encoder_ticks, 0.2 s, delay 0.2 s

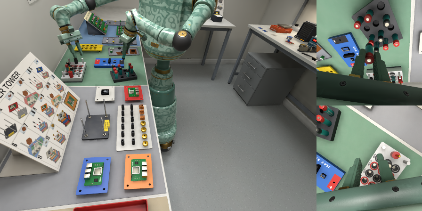R joints 60 51 -60 81 -120 97 -93, 505 -291 1012, 1 38 -93, 100 -5 -2, 32. L joints 68 8 -83 107 96 -99 46, 322 -95 1031, -1 -31 -95, 98 17 -6, 17. Torso joints 440. Base. Camera 1085 573 1488, -67 -35 -65, -53 84 9
2731,2623,1367,2971,687,3146,994,32,2821,2137,1102,3266,3137,926,2577,17,440,0,0,2048

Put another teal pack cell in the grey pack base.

2534,2633,1550,3109,931,3013,1038,32,2612,2369,1308,3367,3069,1228,2197,9,441,0,0,2048
